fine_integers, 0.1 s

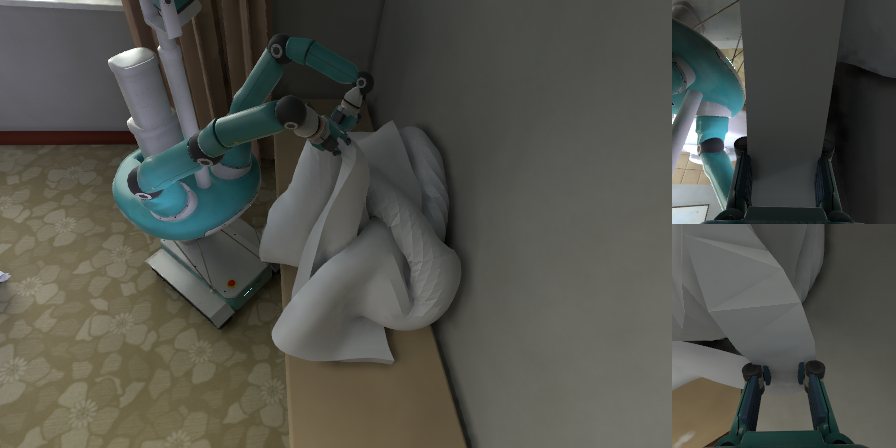R 572 147 1161, 32 65 -69, 34 60 72, 22. L 431 269 999, -6 -55 -83, 100 -10 -1, 35. Camera 952 -527 1841, -29 53 -80, 79 60 11
57181,14672,116070,6702,26651,11490,2211,43116,26944,99938,19878,18090,-6141,3478

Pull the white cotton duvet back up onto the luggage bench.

57243,14696,116484,6829,26491,11646,1385,43063,26951,99934,19875,18090,-6145,2567
